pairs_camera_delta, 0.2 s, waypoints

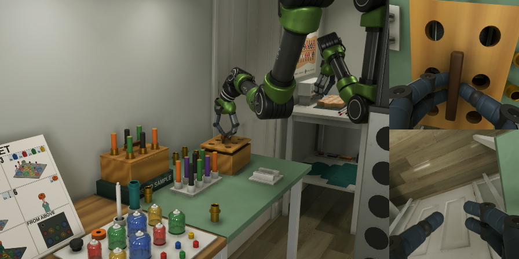R 555 -160 1720, -13 87 47, -77 21 -60, 25, tips 0 -22 145, 12 20 146, -12 21 147. L 131 19 1623, 8 98 20, -88 -3 48, 7, tips 0 12 143, 12 -12 146, -12 -12 146. Base. Camera 554, 0 -97 -25

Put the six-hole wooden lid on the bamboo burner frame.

R: position x=+0 y=+0 z=+0 grip=+1 thumb thumb_x=+0 thumb_y=+0 thumb_z=+0 index index_x=+0 index_y=+0 index_z=+0 middle middle_x=+0 middle_y=+0 middle_z=+0 | L: position x=+0 y=+3 z=+1 rotation rx=-0.2 ry=-0.4 rz=-0.6 grip=-7 thumb thumb_x=+0 thumb_y=-30 thumb_z=-18 index index_x=+0 index_y=+28 index_z=-15 middle middle_x=+0 middle_y=+27 middle_z=-14 | base forward=+0 left=+0 turn_left=+0.0
